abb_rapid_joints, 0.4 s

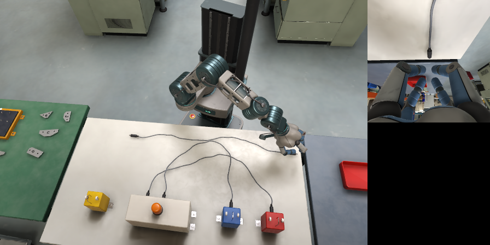R joints 3 -82 28 91 -20 28 -62, 222 554 83, -21 55 -81, -87 28 42, 26, tips 0 -23 157, 23 0 158, 0 22 158, -23 0 158. Torso joints 530. Base. Camera 849 421 1100, -42 -31 -85, -50 86 -7
MoveAbsJ [2.5,-82.0,28.0,90.5,-20.4,27.8,-61.7], vmax, fine, tool0;
g_MoveTo 26.0;
Set_thumb [0.0,-22.7,157.3];
Set_index [22.7,0.0,158.0];
Set_middle [0.0,22.3,157.7];
Set_ring [-22.5,0.0,157.5];
Set_torso [529.9];
Set_base [0.0,0.0,0.0];

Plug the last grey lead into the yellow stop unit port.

MoveAbsJ [3.0,-82.7,30.5,92.2,-19.5,23.8,-63.0], vmax, fine, tool0;
g_MoveTo 25.9;
Set_thumb [0.0,-23.1,157.0];
Set_index [22.7,0.0,157.9];
Set_middle [0.0,22.4,157.7];
Set_ring [-22.0,0.0,157.5];
Set_base [-0.1,0.0,0.0];
